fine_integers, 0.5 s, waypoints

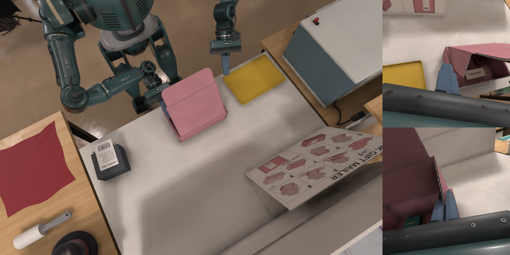R 499 -37 985, 98 -4 -18, -5 -100 -5, 2. L 478 234 1049, 67 -30 -68, -37 -93 4, 0. Base. Camera 845 -88 1826, -29 11 -95, 48 87 -4
49899,-3676,98525,-24041,1032,-20080,215,47786,23438,104942,26731,-4918,11634,0,0,0,0

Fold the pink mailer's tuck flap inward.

49906,-3674,98438,-24052,1075,-19993,43,49006,21671,110206,24199,-12891,7623,22,1,2,0
